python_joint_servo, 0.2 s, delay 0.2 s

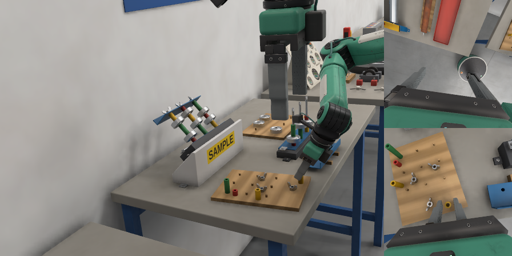R joints 76 19 -108 113 -139 84 110, 506 -18 45, 46 -5 -89, -12 -99 0, 28. L joints 23 110 -5 103 113 -104 11, 392 580 453, 0 0 -100, 0 -100 0, 110. Torso joints 723. Base. Camera 264 1134 611, 43 -84 -32, -90 -43 -10
right.servo_j([1.324, 0.333, -1.885, 1.965, -2.421, 1.458, 1.928])
right.gripper.move(0.028)
left.servo_j([0.409, 1.927, -0.091, 1.797, 1.976, -1.810, 0.185])
left.gripper.move(0.110)
torso.move(0.723)
base.move(0.000, 0.000, 0.000)

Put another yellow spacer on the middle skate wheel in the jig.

right.servo_j([1.313, 0.329, -1.903, 1.949, -2.440, 1.440, 1.936])
left.servo_j([0.412, 1.926, -0.095, 1.799, 1.974, -1.809, 0.186])
torso.move(0.724)
